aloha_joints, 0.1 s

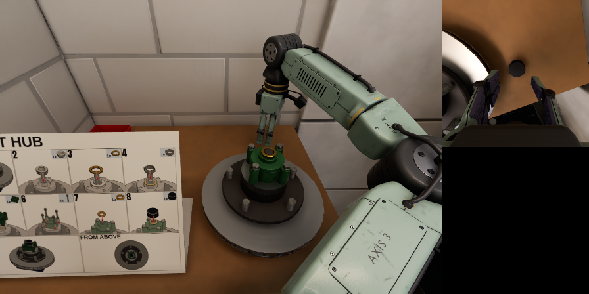R joints 54 105 -79 83 104 -103 -36, 769 -107 103, -1 0 -100, 93 -38 -1, 62. Torso joints 599. Base. Camera 241 6 488, 76 5 -65, 7 -100 0
[0.950, 1.827, -1.383, 1.456, 1.810, -1.791, -0.630, 0.52, 0.599, 0.000, 0.000, 0.000]

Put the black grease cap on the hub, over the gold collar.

[0.965, 1.775, -1.423, 1.504, 1.767, -1.730, -0.604, 0.52, 0.600, 0.000, 0.000, 0.000]
